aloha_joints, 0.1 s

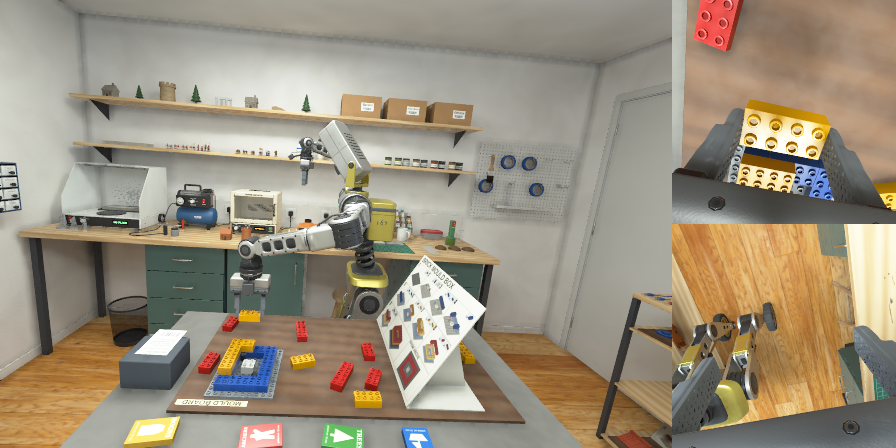R joints 9 126 20 104 -46 105 -156, 297 -358 1283, 0 0 -100, 0 -100 0, 110. L joints 80 83 -96 101 -94 74 -69, 375 443 919, 0 -1 -100, -100 -4 0, 62. Torso joints 467. Base. Camera 157 1318 1379, -3 -98 -18, -100 1 7
[1.393, 1.440, -1.683, 1.756, -1.638, 1.290, -1.209, 0.57, 0.155, 2.207, 0.348, 1.822, -0.802, 1.831, -2.719, 1.00, 0.467, 0.000, 0.000, 0.000]

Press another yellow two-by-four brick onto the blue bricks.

[1.377, 1.475, -1.657, 1.591, -1.594, 1.297, -1.424, 0.48, 0.155, 2.207, 0.348, 1.822, -0.803, 1.831, -2.719, 1.00, 0.467, 0.000, 0.000, 0.000]
